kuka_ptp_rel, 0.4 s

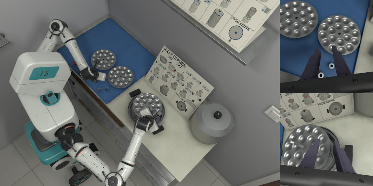R joints 120 78 -105 111 -88 62 46, 536 -334 1016, 60 23 -77, -8 -94 -34, 38. L joints 127 18 -113 123 -95 81 138, 437 95 951, 51 20 -84, 56 -81 15, 32. Torso joints 290. Base. Camera 55 -707 2394, 31 35 -88, 82 -57 6

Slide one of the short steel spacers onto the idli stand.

R: PTP_REL {A1 0.07, A2 -0.05, A3 0.05, A4 -0.06, A5 0.08, A6 0.11, A7 -0.01}
L: PTP_REL {A1 2.06, A2 5.84, A3 -6.04, A4 8.50, A5 3.28, A6 4.46, A7 10.61}
